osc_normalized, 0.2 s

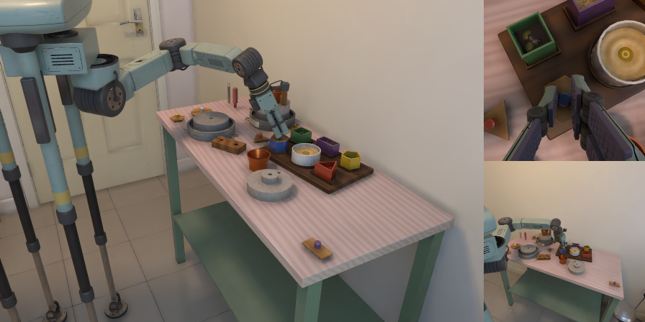R 764 -1 93, 44 1 -90, 2 -100 0, 15. Base. Camera 475 -1203 650, 12 87 -48, 99 -14 0

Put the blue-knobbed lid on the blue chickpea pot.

[0.000, 0.000, 0.000, 0.000, -0.001, 0.013, 0.54, 0.000, 0.000, 0.000]
